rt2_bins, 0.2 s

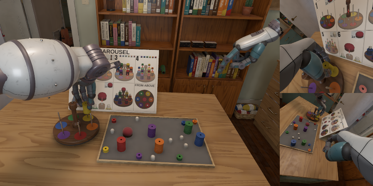R 802 -261 251, 0 0 -100, 39 92 0, 0, tips 44 96 117, 40 136 150, 8 50 80. L 845 349 97, 1 0 -100, -73 -68 0, 23, tips 21 -36 153, 34 -79 154, 9 -80 154. Camera 181 204 530, 86 -10 -50, -10 -99 3

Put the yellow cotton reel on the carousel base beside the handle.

0 128 128 128 128 128 128 255 128 128 128 128 128 128 128 128 128 128 128 116 128 128 128 238 128 128 128 128 128 128 128 128 128
